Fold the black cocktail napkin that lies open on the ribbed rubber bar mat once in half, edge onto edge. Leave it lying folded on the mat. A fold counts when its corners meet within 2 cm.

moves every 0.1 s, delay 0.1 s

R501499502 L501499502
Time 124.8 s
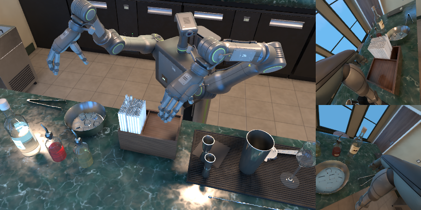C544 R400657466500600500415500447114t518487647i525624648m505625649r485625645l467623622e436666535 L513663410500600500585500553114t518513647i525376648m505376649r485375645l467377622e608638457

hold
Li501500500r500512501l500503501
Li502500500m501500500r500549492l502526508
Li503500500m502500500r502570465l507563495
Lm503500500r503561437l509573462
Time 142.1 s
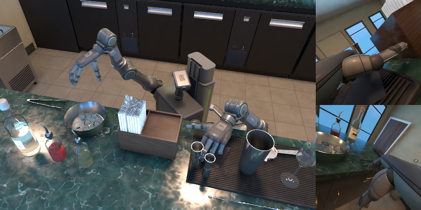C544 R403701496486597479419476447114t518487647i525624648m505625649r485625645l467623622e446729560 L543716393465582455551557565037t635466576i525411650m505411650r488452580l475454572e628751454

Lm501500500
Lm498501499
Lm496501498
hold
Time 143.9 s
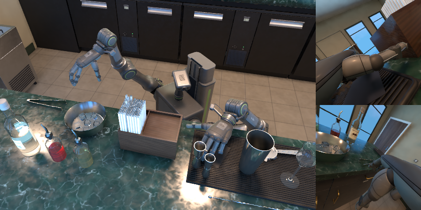C544 R403701496486597479419476447114t518487647i525624648m505625649r485625645l467623622e446729560 L544716394465582455551557565037t635466576i525411650m504411649r488452580l475454572e628752454

L511497507500496500500
L513498507500492500500
L515498507500490500500
L514499505500490500500
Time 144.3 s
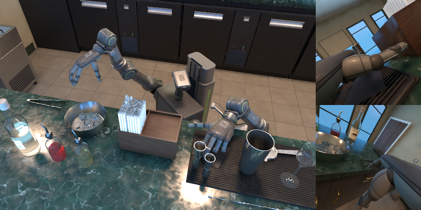C544 R403701496486597479419476447114t518487647i525624648m505625649r485625645l467623622e446729560 L547716396467582454547557567037t635466576i525411650m504411649r488452580l475454572e629752455

L511501504499492500500
L507503502
L504504501
hold
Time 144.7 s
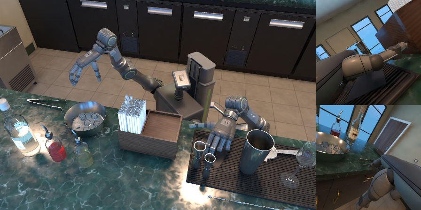C544 R403701496486597479419476447114t518487647i525624648m505625649r485625645l467623622e446729560 L551716396470582451541558571037t635466576i525411650m504411649r488452580l475454572e630753456

L501502501m500501500
hold
hold
L502501503
L504501505
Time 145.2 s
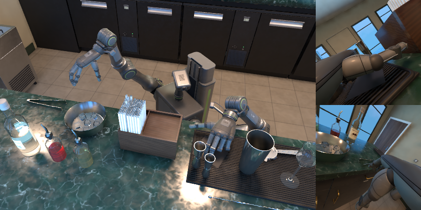C544 R403701496486597479419476447114t518487647i525624648m505625649r485625645l467623622e446729560 L551717396471581450541558570038t635466576i526410650m505410649r488452580l475454572e631754455

L507501509
L510500513
L511500516
L512500517
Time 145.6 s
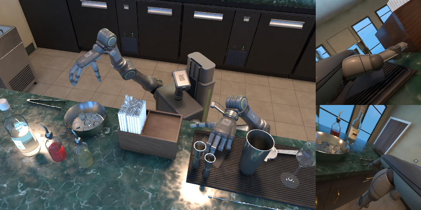C544 R403701495486597479419476447114t518487647i525624648m505625649r485625645l467623622e446729560 L552717398471581450541558570041t635466576i526408650m505407650r488452580l475454572e631755455

L512500518
L512500518
L512500518
L512500518
